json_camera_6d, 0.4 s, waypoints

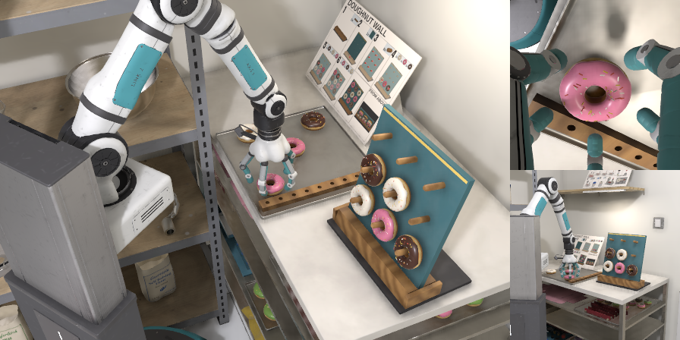R 42 21 1646, 3 75 66, 100 -3 -2, 92, tips 0 -53 147, 52 -17 147, 32 44 147, -32 44 147, -51 -17 147. Base. Camera 1146, -3 -75 -66
{"arm": {"position": [0.042, 0.021, 1.646], "rotation": [-0.001, -0.656, 0.755, 0.999, -0.025, -0.021], "gripper": 0.092, "thumb": [0.000, -0.053, 0.147], "index": [0.052, -0.017, 0.147], "middle": [0.032, 0.044, 0.147], "ring": [-0.032, 0.044, 0.147], "little": [-0.051, -0.017, 0.147]}, "base": [0.000, 0.000, 0.000]}

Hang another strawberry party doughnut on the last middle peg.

{"arm": {"position": [0.042, 0.034, 1.657], "rotation": [-0.010, -0.660, 0.751, 1.000, -0.028, -0.011], "gripper": 0.078, "thumb": [0.000, -0.045, 0.147], "index": [0.044, -0.014, 0.147], "middle": [0.027, 0.038, 0.147], "ring": [-0.028, 0.039, 0.147], "little": [-0.043, -0.014, 0.147]}, "base": [0.000, 0.000, -0.001]}
